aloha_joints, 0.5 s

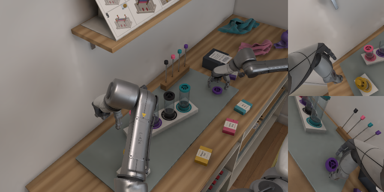R joints 21 81 -23 129 63 -60 33, 556 -371 53, 0 0 -100, 94 35 0, 45, tips 12 9 134, 16 93 136, 7 47 80, -11 43 71. L joints 84 77 -47 111 83 -89 50, 638 303 345, 0 0 -100, -100 8 0, 41, tips 12 -12 134, 16 -90 136, 7 -47 80, -11 -43 71. Torso joints 647. Base. Camera 92 701 1084, 50 -52 -69, -76 -64 -6
[1.468, 1.336, -0.820, 1.943, 1.450, -1.548, 0.874, 0.39, 0.012, -0.012, 0.134, 0.016, -0.090, 0.136, 0.007, -0.047, 0.080, -0.011, -0.043, 0.071, 0.366, 1.418, -0.402, 2.260, 1.104, -1.045, 0.573, 0.43, 0.012, 0.009, 0.134, 0.016, 0.093, 0.136, 0.007, 0.047, 0.080, -0.011, 0.043, 0.071, 0.647, 0.000, 0.000, 0.000]

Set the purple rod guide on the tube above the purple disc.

[1.468, 1.336, -0.820, 1.943, 1.450, -1.548, 0.874, 0.39, 0.012, -0.011, 0.134, 0.016, -0.090, 0.136, 0.006, -0.047, 0.080, -0.011, -0.043, 0.071, 0.343, 1.397, -0.418, 2.250, 1.064, -1.027, 0.569, 0.37, 0.013, 0.013, 0.134, 0.016, 0.088, 0.136, 0.007, 0.047, 0.080, -0.011, 0.043, 0.070, 0.647, 0.000, 0.000, 0.000]
